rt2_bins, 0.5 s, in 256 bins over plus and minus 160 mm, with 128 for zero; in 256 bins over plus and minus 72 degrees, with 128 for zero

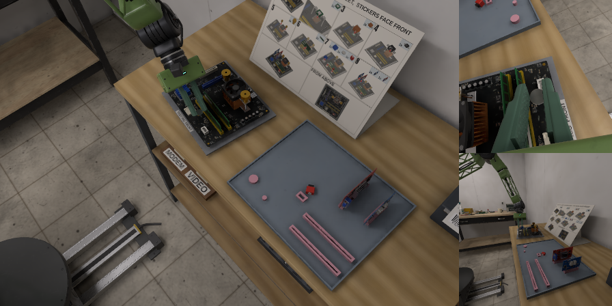R 893 -109 79, 5 -71 -70, -100 -6 -1, 18. Base. Camera 727 -712 850, 19 50 -84, 88 -47 -8

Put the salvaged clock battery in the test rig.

0 122 173 102 128 128 130 255 128 128 128
